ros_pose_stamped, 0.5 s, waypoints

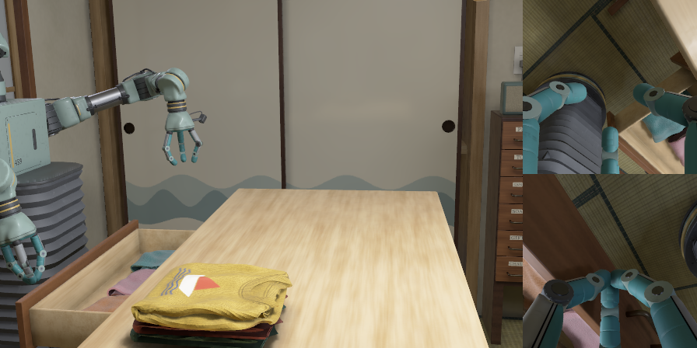R 342 -409 790, 27 0 -96, -47 87 -14, 0, tips 0 -6 147, 6 4 148, -7 4 147. L 508 222 949, 9 -1 -100, 98 -17 9, 52, tips 0 34 146, 29 -17 147, -29 -17 147. Base. Camera 1127 -1636 1290, -19 96 -20, 98 19 -3
right_pose: {position: {x: 0.3416, y: -0.4090, z: 0.7900}, orientation: {x: -0.252, y: 0.958, z: -0.037, w: 0.132}}
right_gripper: {position: 0.0000}
right_thumb: {thumb_x: 0.0000, thumb_y: -0.0065, thumb_z: 0.1473}
right_index: {index_x: 0.0058, index_y: 0.0042, index_z: 0.1480}
right_middle: {middle_x: -0.0073, middle_y: 0.0045, middle_z: 0.1470}
left_pose: {position: {x: 0.5076, y: 0.2221, z: 0.9486}, orientation: {x: 0.763, y: 0.645, z: 0.030, w: 0.030}}
left_gripper: {position: 0.0517}
left_thumb: {thumb_x: 0.0000, thumb_y: 0.0336, thumb_z: 0.1464}
left_index: {index_x: 0.0293, index_y: -0.0171, index_z: 0.1470}
left_middle: {middle_x: -0.0295, middle_y: -0.0168, middle_z: 0.1466}
base: {forward: 0.0000, left: 0.0000, turn_left: 0.000}

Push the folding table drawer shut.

right_pose: {position: {x: 0.3431, y: -0.3838, z: 0.7517}, orientation: {x: -0.255, y: 0.952, z: -0.042, w: 0.163}}
right_thumb: {thumb_x: 0.0000, thumb_y: -0.0016, thumb_z: 0.1447}
right_index: {index_x: -0.0008, index_y: -0.0006, index_z: 0.1442}
right_middle: {middle_x: -0.0018, middle_y: 0.0014, middle_z: 0.1442}
left_pose: {position: {x: 0.5076, y: 0.2220, z: 0.9486}, orientation: {x: 0.763, y: 0.645, z: 0.031, w: 0.031}}
left_gripper: {position: 0.0519}
left_thumb: {thumb_x: 0.0000, thumb_y: 0.0339, thumb_z: 0.1468}
left_index: {index_x: 0.0294, index_y: -0.0172, index_z: 0.1470}
left_middle: {middle_x: -0.0295, middle_y: -0.0174, middle_z: 0.1468}
base: {forward: 0.0001, left: 0.0000, turn_left: 0.000}
